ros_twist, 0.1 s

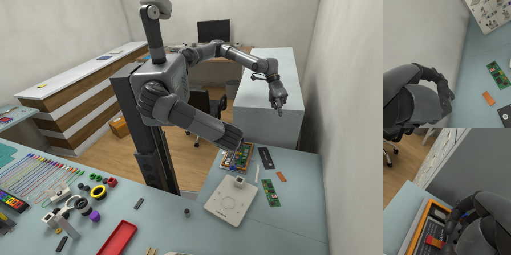R 362 154 34, 0 -1 -100, 37 93 0, 3, tips 17 32 107, 25 60 109, 6 43 75, -13 40 67. L 563 150 315, 8 -4 -100, -39 92 -7, 0, tips 35 -77 94, 30 -110 121, 6 -40 64, -13 -37 59. Base. Camera 386 -788 877, -24 78 -58, 97 20 -12

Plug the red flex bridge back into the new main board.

right_twist: {linear: {x: -0.003, y: 0.001, z: -0.025}, angular: {x: 0.00, y: 0.00, z: 0.00}}
right_gripper: {position: 0.003}
right_thumb: {thumb_x: 0.000, thumb_y: 0.000, thumb_z: 0.000}
right_index: {index_x: 0.000, index_y: 0.000, index_z: 0.000}
right_middle: {middle_x: 0.000, middle_y: 0.000, middle_z: 0.000}
right_ring: {ring_x: 0.000, ring_y: 0.000, ring_z: 0.000}
left_twist: {linear: {x: 0.000, y: 0.000, z: 0.000}, angular: {x: 0.00, y: 0.00, z: 0.00}}
left_gripper: {position: 0.000}
left_thumb: {thumb_x: 0.000, thumb_y: 0.000, thumb_z: 0.000}
left_index: {index_x: 0.000, index_y: 0.000, index_z: 0.000}
left_middle: {middle_x: 0.000, middle_y: 0.000, middle_z: 0.000}
left_ring: {ring_x: 0.000, ring_y: 0.000, ring_z: 0.000}
cmd_vel: {linear: {x: 0.000, y: 0.000}, angular: {z: 0.00}}
